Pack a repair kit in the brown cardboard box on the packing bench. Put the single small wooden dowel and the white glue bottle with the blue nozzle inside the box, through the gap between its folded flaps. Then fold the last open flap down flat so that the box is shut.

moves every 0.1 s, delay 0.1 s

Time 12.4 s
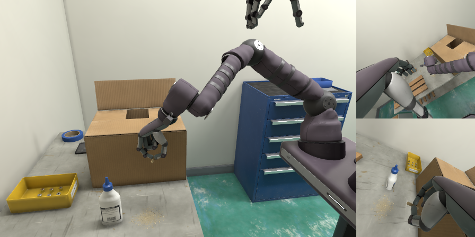C522 R480605420506599489405509530000t517531621i517548623m507536568r490535559l478534553e572526480 L564500411500600500599500514114t515524637i521391641m504391641r487390636l472389618e652490359

R483452550495521497500
R482458555495521498500
R481464558495521498500
R480472562495521498500e500504512
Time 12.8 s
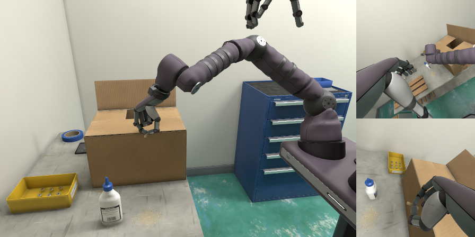C522 R475590436505598482415514550000t517531621i517548623m507536568r490535559l478534553e574523484 L564500411500600500599500514114t515524637i521391641m504391641r487390636l472389618e653490359

R480478565495521499500e498507513
R481485566495521499500e496510514
R481490568495521500500
R481495568494521500500
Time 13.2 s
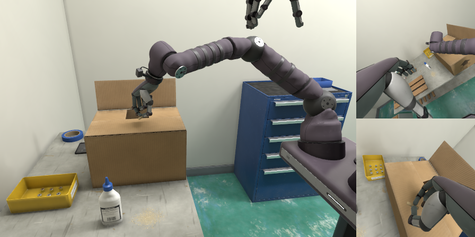C522 R468583456502597476429519568000t517531621i517548623m507536568r490535559l478534553e575524488 L564500411500600500599500514114t515524637i521391641m504391641r487390636l472389618e652490359

R481499568495521500500
R481504565494522501500
R482508561495522501500
R484510553495522501500
